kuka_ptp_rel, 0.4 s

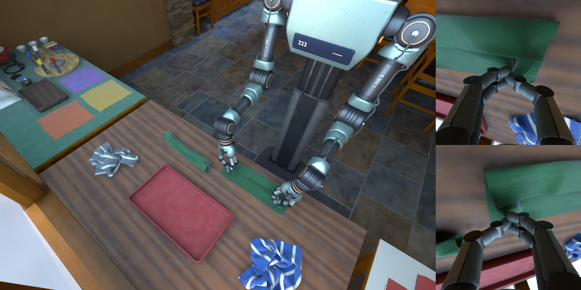R joints 12 -6 72 10 -74 -92, 515 -132 821, 17 26 -95, -4 96 26, 0, tips 0 -4 143, 12 5 145, -12 6 145. L joints 14 -4 69 11 -75 -93, 519 144 818, 14 -26 -96, 5 97 -25, 0, tips 0 4 143, 12 -6 145, -12 -6 145. Torso joints 867. Base. Camera 998 176 1724, -49 -38 -78, -61 79 0

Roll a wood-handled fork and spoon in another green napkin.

R: PTP_REL {A1 0.08, A2 0.02, A3 -0.13, A4 0.03, A5 0.03, A6 0.00}
L: PTP_REL {A1 -3.12, A2 0.45, A3 4.17, A4 1.60, A5 1.81, A6 -1.09}
